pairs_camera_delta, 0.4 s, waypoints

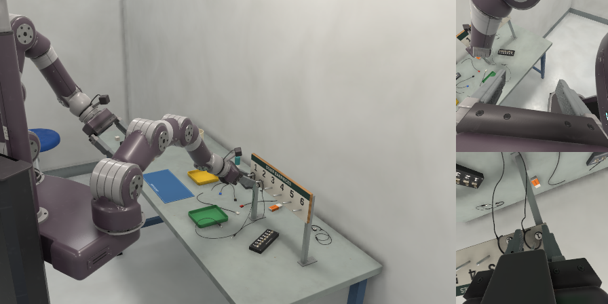R 76 103 1793, 72 34 60, -40 -51 77, 37. L -329 -19 1491, 71 70 9, -47 56 -68, 94. Base. Camera 1024, 3 -91 -41

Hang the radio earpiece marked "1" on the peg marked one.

R: position x=+2 y=+6 z=+2 rotation rx=+0.0 ry=-0.1 rz=-0.1 grip=-6 | L: position x=+0 y=+0 z=+0 | base forward=+0 left=+0 turn_left=+0.0
